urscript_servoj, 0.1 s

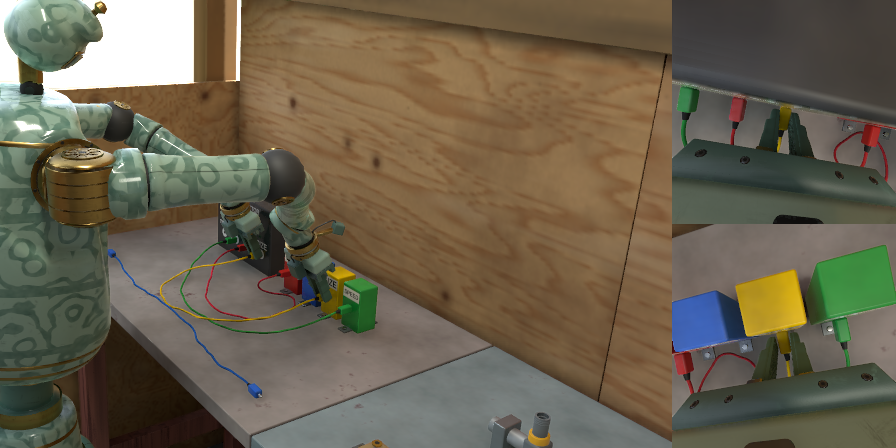R joints 96 12 -126 73 -120 54 -120, 607 -94 59, 42 0 -91, 2 -100 1, 19. L joints 88 30 -109 80 81 -63 82, 600 185 59, 41 0 -91, 2 -100 0, 14. Torso joints 390. Base. Camera -307 -1327 752, 57 75 -33, 81 -59 6
servoj([1.6804, 0.2044, -2.2040, 1.2736, -2.0934, 0.9345, -2.0925]) # right
rq_move(212) # right
servoj([1.5296, 0.5249, -1.9085, 1.4042, 1.4117, -1.0983, 1.4298]) # left
rq_move(223) # left
set_torso([0.390])
set_base([0.000, 0.000, 0.0000])

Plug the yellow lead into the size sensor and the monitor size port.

servoj([1.6813, 0.2063, -2.2040, 1.2756, -2.0921, 0.9348, -2.0936]) # right
rq_move(175) # right
servoj([1.5303, 0.5242, -1.9085, 1.4054, 1.4137, -1.1006, 1.4310]) # left
rq_move(172) # left
set_base([0.000, 0.000, 0.0002])
